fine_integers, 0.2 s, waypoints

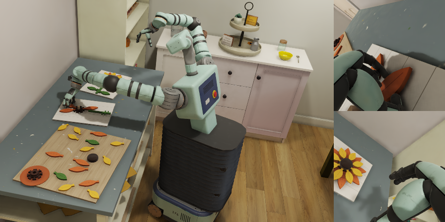R 516 -112 299, 0 0 -100, 100 0 0, 81, tips 13 -10 103, 18 89 104, 3 90 105. L 692 386 10, 0 1 -100, 10 -100 -1, 19, tips 13 -17 91, 14 -61 92, 5 -37 57. Base. Camera -541 1630 1173, 36 -75 -56, -86 -49 10
51624,-11156,29926,-22188,-22194,34,8060,1268,-1038,10329,1780,8900,10427,342,8964,10528,69246,38592,1007,-31314,-1515,-37,1906,1298,-1717,9065,1381,-6074,9200,521,-3691,5659,0,0,0

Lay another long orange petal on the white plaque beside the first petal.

51628,-11142,29926,-22187,-22193,37,8060,1258,-1031,10331,1785,8896,10429,337,8960,10529,69243,38601,1018,-31313,-1524,-39,2375,1299,-1317,9065,1381,-6374,9200,523,-3690,5620,3,2,-1
